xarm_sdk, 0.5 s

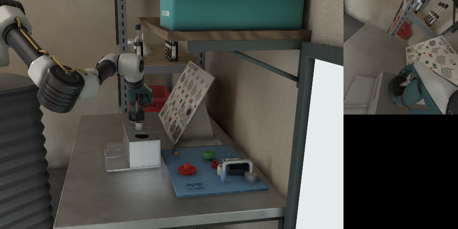R 395 -331 131, -1 0 -100, 85 53 -1, 50, tips 14 12 124, 24 77 125, 6 78 125, -10 40 63, -21 39 57. Base. Camera -487 -1278 517, 72 63 -29, 66 -75 0
arm.set_servo_cartesian([394.7, -330.8, 131.2, -179.5, -0.2, 122.3])
arm.set_gripper_position(442)
arm.move_thumb(14.4, 12.4, 124.4)
arm.move_index(24.1, 76.7, 125.4)
arm.move_middle(6.4, 77.9, 125.5)
arm.move_ring(-10.0, 40.2, 63.2)
arm.move_little(-21.0, 39.1, 56.7)
base.move(0.0, 0.0, 0.0)

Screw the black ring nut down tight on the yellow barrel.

arm.set_servo_cartesian([395.0, -331.3, 131.8, -180.0, 0.4, 74.3])
arm.set_gripper_position(308)
arm.move_thumb(15.9, 29.5, 122.3)
arm.move_index(23.2, 66.9, 123.7)
arm.move_middle(6.3, 65.3, 122.7)
arm.move_ring(-9.9, 40.6, 58.3)
arm.move_little(-20.8, 39.8, 53.6)
base.move(-0.1, -0.1, 0.0)
